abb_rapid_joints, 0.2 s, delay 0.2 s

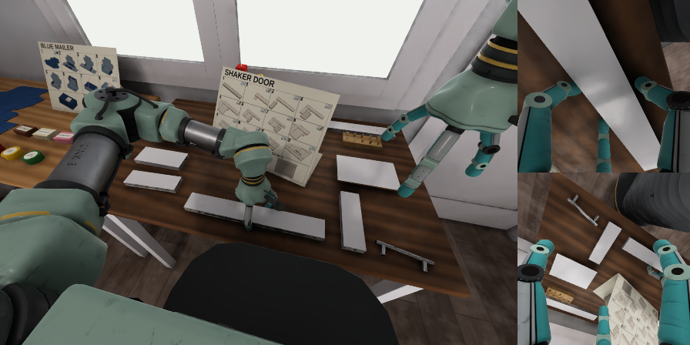R joints 110 44 -76 113 -119 140 111, 403 -205 288, 0 0 -100, 0 100 0, 142, tips 0 -82 147, 71 41 147, -71 41 147. L joints 90 30 -104 121 -125 94 -117, 400 103 17, 0 0 -100, -100 1 0, 78, tips 0 56 147, 36 -21 147, -36 -21 147. Torso joints 278. Base. Head 13 48. Camera 103 17 531, 65 15 -75, 23 -97 0
T_ROB_R: MoveAbsJ [109.6,43.7,-75.9,112.9,-119.0,139.8,111.3], vmax, fine, tool0;
T_ROB_R: g_MoveTo 142.1;
T_ROB_R: Set_thumb [0.0,-81.8,146.7];
T_ROB_R: Set_index [70.7,40.8,146.7];
T_ROB_R: Set_middle [-70.7,40.8,146.7];
T_ROB_L: MoveAbsJ [90.0,30.2,-103.6,120.6,-125.5,93.6,-117.4], vmax, fine, tool0;
T_ROB_L: g_MoveTo 77.6;
T_ROB_L: Set_thumb [0.0,56.4,146.8];
T_ROB_L: Set_index [36.4,-21.1,147.1];
T_ROB_L: Set_middle [-36.2,-21.0,147.1];
Set_torso [277.8];
Set_base [0.0,0.0,0.0];
Set_head [13.2,48.0];

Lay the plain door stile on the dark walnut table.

T_ROB_L: g_MoveTo 71.7;
T_ROB_L: Set_thumb [0.0,56.6,146.8];
T_ROB_L: Set_index [29.1,-16.9,147.2];
T_ROB_L: Set_middle [-35.3,-20.6,146.1];
Set_base [0.1,0.1,0.0];
